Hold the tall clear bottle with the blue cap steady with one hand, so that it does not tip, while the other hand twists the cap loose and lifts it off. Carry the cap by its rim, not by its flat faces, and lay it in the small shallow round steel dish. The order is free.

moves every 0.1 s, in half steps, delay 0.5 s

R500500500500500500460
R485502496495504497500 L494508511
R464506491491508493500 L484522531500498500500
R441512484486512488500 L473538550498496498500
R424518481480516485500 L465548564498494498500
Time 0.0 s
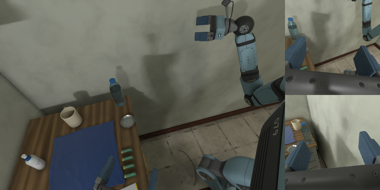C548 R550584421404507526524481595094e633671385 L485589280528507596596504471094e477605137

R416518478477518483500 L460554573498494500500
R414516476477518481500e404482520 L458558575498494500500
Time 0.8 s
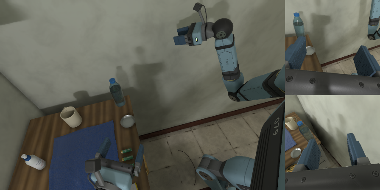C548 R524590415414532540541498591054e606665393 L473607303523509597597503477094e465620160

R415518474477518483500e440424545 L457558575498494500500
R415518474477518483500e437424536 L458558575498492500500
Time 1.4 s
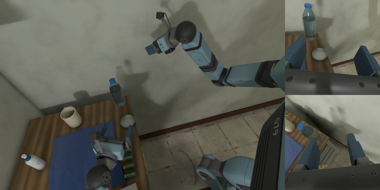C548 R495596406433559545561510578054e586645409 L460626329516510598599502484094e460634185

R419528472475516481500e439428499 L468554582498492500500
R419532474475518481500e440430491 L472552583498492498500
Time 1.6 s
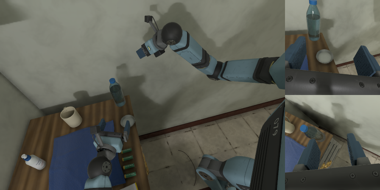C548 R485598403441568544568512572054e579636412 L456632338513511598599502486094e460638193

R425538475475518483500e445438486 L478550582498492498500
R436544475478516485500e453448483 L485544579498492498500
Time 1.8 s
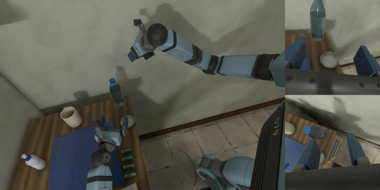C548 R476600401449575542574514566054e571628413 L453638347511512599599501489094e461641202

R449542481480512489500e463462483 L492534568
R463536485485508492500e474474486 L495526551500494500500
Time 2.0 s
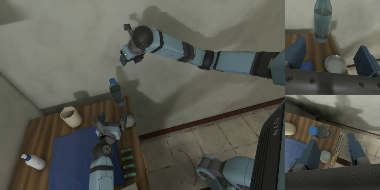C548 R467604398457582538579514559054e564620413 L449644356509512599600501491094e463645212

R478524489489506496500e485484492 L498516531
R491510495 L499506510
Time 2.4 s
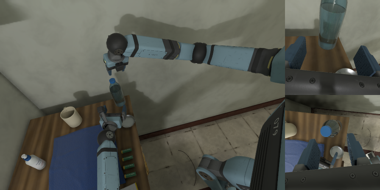C548 R452613393472592529588512546054e553608409 L447653374505514599600500495094e468649231

R500502502498500498500 L499502504
R497510505489508492500 L498506529
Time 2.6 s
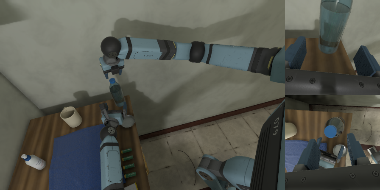C548 R450616392475593526589512543054e551606408 L446655377503513599600500497094e470649234

R493518507479516483500 L498508555498500500500
R489522508475520481500 L498510571
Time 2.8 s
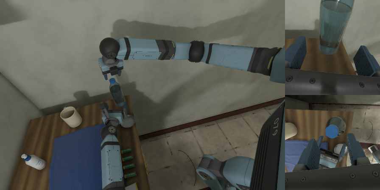C548 R449616392475593526589512543054e551606408 L447656378503513599600500497094e469649235

R489522508475520481500 L497510575
R491520507477520479500 L499510563
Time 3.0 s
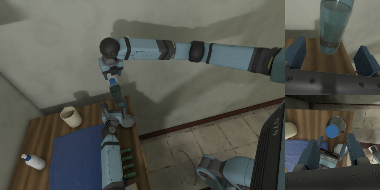C548 R449616392475594525590512543054e551606408 L446656378503513599600500497094e470649235

R493518507479518481500e479476483 L499508547
R494510503486512490500e491478495 L500506524
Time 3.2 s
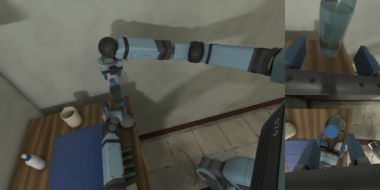C548 R449618393483597519593509536054e549606406 L446657384503514599600500497094e472649242

hold
R502500500
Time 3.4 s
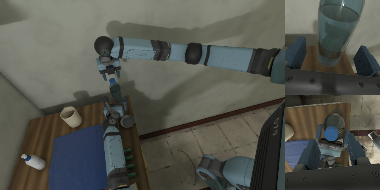C548 R447620394491599510596506528054e546605403 L446658392503514599600500497094e476649251

L500498498500498500460
L498500500500500500460
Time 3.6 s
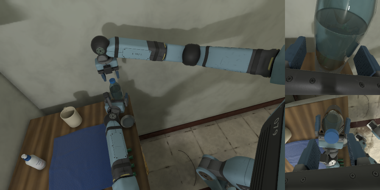C548 R447623394499600502598500521054e543603401 L446659398503514599600500497094e479648258

L498500500500500500460
L500500500500500500460
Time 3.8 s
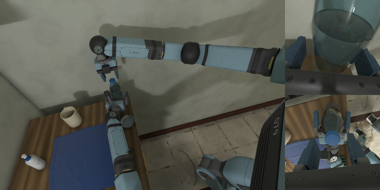C548 R446623395500600500598500519054e543602401 L446659399503514599600500497094e480647259

L502498500500500500460
L500500500500500500490
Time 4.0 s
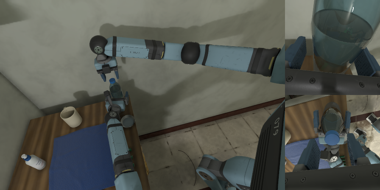C548 R446623395500600500598500519054e543602401 L446659399502514599600500498094e479647259

L500500500500500500490
L500500500500500500490
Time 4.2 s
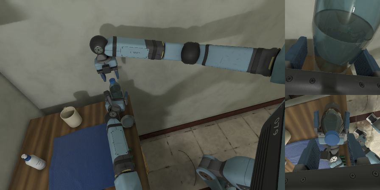C548 R446623395500600500598500519054e543602401 L446659399502514599600500498069e480647259

L500500500500500500490
L500500500500500500490
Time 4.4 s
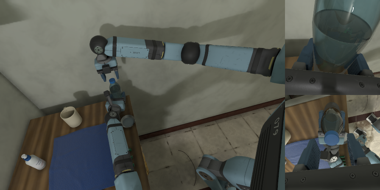C548 R446623395500600500598500519054e543602401 L446659399502514599600500498055e479647259

L500500500500500500490
L500500500500500500490
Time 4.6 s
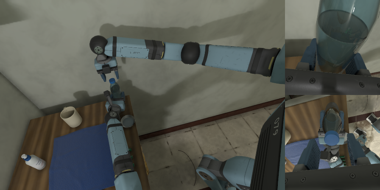C548 R446623394500600500598500519054e543602401 L446659399502514599600500498052e479647259

L500500500500500500490
hold
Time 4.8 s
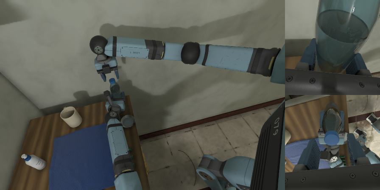C548 R446623395500600500598500519054e543602401 L446659399502514599600500498052e479647259

hold
R498520500
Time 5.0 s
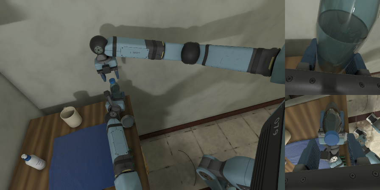C548 R446623395500600500598500519054e543602401 L446659399502514599600500498051e479647259

R498536500500500500460
R498528500500500500460
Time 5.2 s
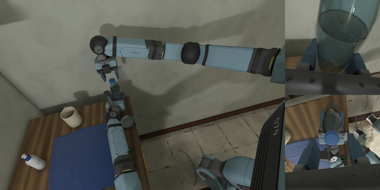C548 R446623395500600500598500519054e543602401 L446659399502514599600500498051e479647259

R498508500500500500460
R500500500500500500460
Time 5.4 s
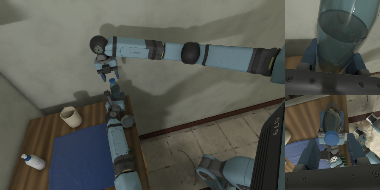C548 R446623395500600500598500519054e543602401 L446659399502514599600500498051e479647259

R500498500500500500470
hold
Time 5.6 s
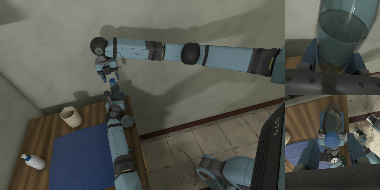C548 R446627394500600500598500519054e543604400 L446659399502514599600500498051e479647259

R500498500500492500500
R502498500500454500500
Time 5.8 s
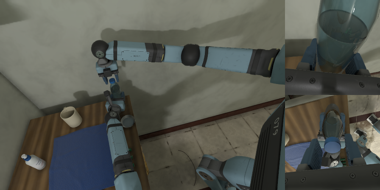C548 R446628395500600500598500519030e543604400 L446659399502514599600500498051e479647259

R502498500500412500500
R500498500500392500500
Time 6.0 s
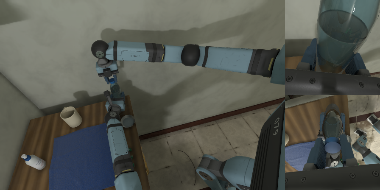C548 R446628395500600500598500519030e543604400 L446659399502514599600500498051e479647259

R500498500500390500500
R500498500500392498500
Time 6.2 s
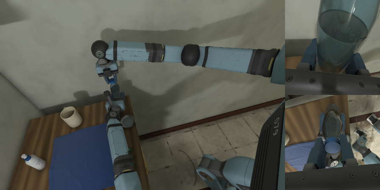C548 R446628395500600500598500521030e543604400 L446659399502514599600500498051e479647259

R502498500500394498500e503492504
R502498500500394500500
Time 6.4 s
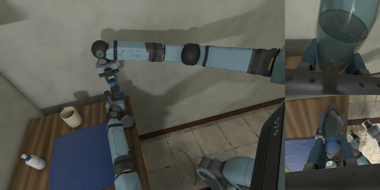C548 R446628395500600500586500551030e544603401 L446659399501514599600501499051e479647259

R502498502500392500500
R500498502500394498500
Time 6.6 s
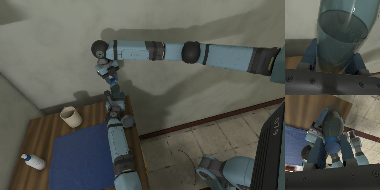C548 R446628395500600500557500582030e544601402 L446659399502514599600501498051e479647259

R500498502500394498500
R500498502500392500500
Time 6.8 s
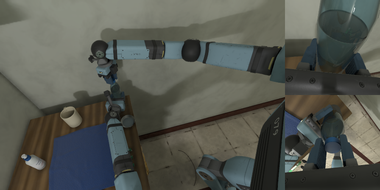C548 R446628394500600500520500598030e544600403 L446659399502514599600500498051e479647259

R502498502500392500500
R502498502502394500500
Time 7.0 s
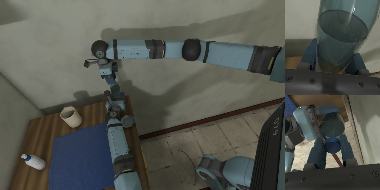C548 R446628394499600500478500598030e545598404 L446659399502515599600501498051e479647259

R500498502502394500500e500492502
R500498502500392498500
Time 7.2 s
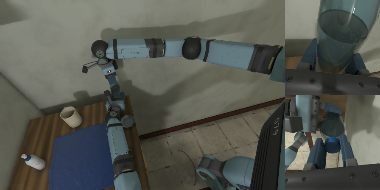C548 R446628394500600499441500581030e545597404 L446659399502515599600500498051e479647259

R500498502500392500500
R500498502500394500500
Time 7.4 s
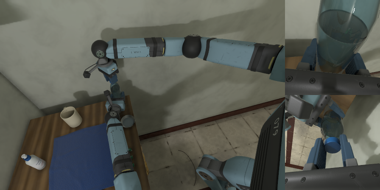C548 R446628394500600499413500550030e545595405 L446659399502515599600500498051e479647259

R500498502502394500500
R498498502502400500500
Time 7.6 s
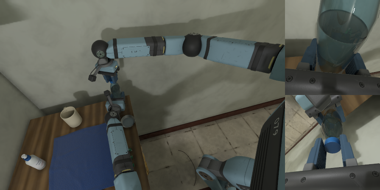C548 R446628394500600500401500511030e545594405 L446659399502515599600500498051e479647259

R498498502500412500500
R500498502500440500500
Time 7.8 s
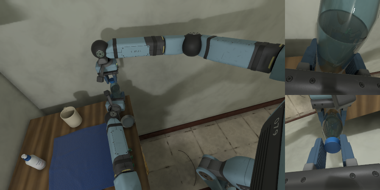C548 R446628394500600499405500469030e545593405 L446659399502515599600500498051e479647259

R500500502502470500510
hold
